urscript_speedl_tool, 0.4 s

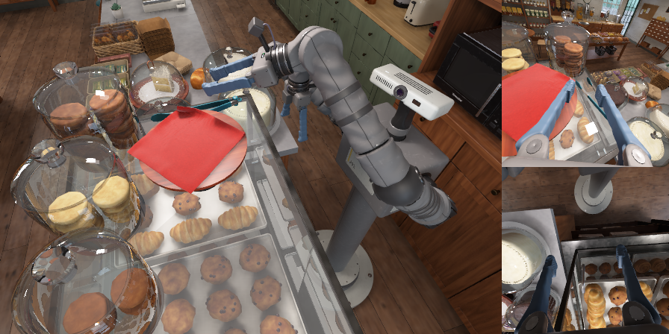R 127 712 755, 0 100 0, 36 0 -93, 124. L -102 412 595, -90 39 18, 20 0 98, 44. Camera 2018, -3 78 63, 100 3 0

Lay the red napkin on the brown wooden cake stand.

halt
